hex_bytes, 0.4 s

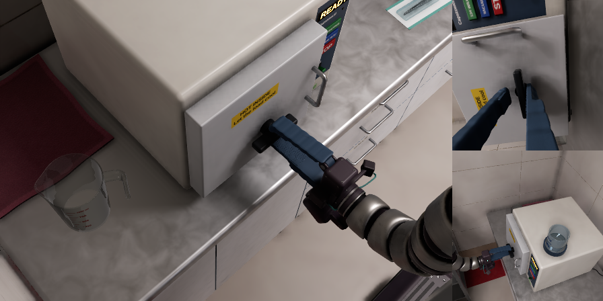R 119 971 588, -69 0 72, 0 100 0, 38. Camera 2009, 2 87 50, 100 -2 0

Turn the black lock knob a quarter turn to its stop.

7EA7D78098077FD8DAFFF
